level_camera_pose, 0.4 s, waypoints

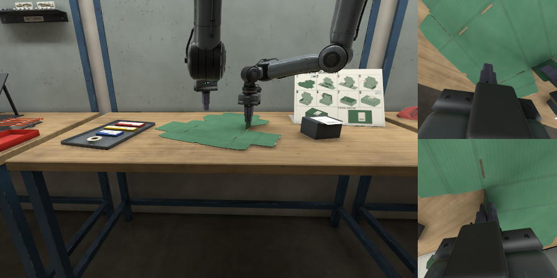R 185 272 1021, 0 100 0, -88 0 47, 6. L -16 199 971, 0 100 0, 96 0 29, 0. Base. Camera 323, -1 34 94, 100 2 0
R546568505500600500412500547006 L496550493500600500596500529000 B500500500

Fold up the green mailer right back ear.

R542568514500600500402500520000
